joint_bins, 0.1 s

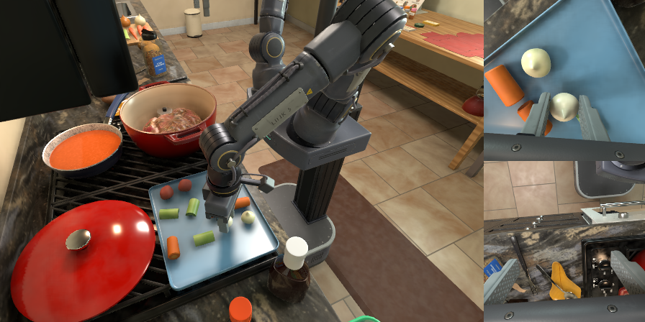R joints -4 -18 -6 98 -22 99 -6, 267 -345 302, 0 0 -100, 0 100 0, 110. L joints 31 27 15 95 -32 56 -40, 459 382 36, 0 0 -100, 64 77 0, 33. Torso joints 589. Base. Camera 575 742 575, -29 -67 -68, -92 40 0

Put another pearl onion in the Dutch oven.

128 128 128 128 128 128 128 255 122 120 129 129 131 136 136 67 128 128 128 128
